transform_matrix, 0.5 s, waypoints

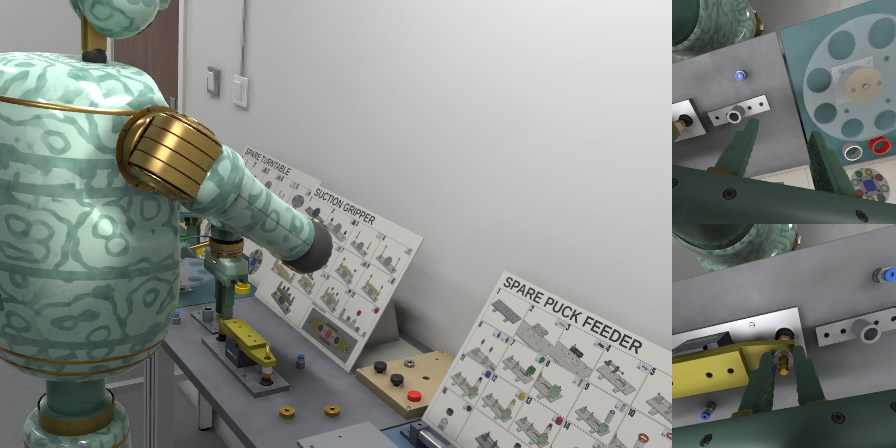R 344 64 78, 0 0 -100, 17 99 0, 20. L 387 250 147, 0 0 -100, 63 78 0, 52. Base. Camera -520 -1181 741, 65 70 -30, 75 -66 7
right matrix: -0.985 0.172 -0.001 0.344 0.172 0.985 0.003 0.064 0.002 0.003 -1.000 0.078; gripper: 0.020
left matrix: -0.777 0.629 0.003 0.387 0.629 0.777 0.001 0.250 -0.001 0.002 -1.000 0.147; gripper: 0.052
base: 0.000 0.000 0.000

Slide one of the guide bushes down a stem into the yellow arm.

right matrix: -0.984 0.181 -0.002 0.344 0.181 0.984 0.003 0.064 0.003 0.003 -1.000 0.078; gripper: 0.031
